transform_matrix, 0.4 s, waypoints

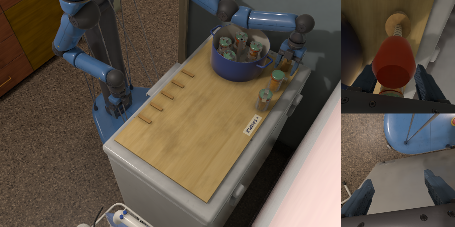R 174 -216 718, 0 0 -100, 0 100 0, 94. L 730 269 932, 0 -16 -99, 100 -2 0, 65. Base. Camera 921 -814 2000, -35 46 -82, 80 59 -1
right matrix: -1.000 0.000 -0.001 0.174 0.000 1.000 0.000 -0.216 0.001 0.000 -1.000 0.718; gripper: 0.094
left matrix: 0.021 1.000 0.001 0.730 0.987 -0.020 -0.161 0.269 -0.161 0.004 -0.987 0.932; gripper: 0.065
base: 0.000 0.000 0.000

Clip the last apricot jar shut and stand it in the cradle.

right matrix: -1.000 0.000 0.000 0.174 0.000 1.000 0.000 -0.215 0.000 0.000 -1.000 0.718
left matrix: 0.020 1.000 -0.005 0.730 0.988 -0.020 -0.154 0.268 -0.154 -0.002 -0.988 0.903; gripper: 0.037
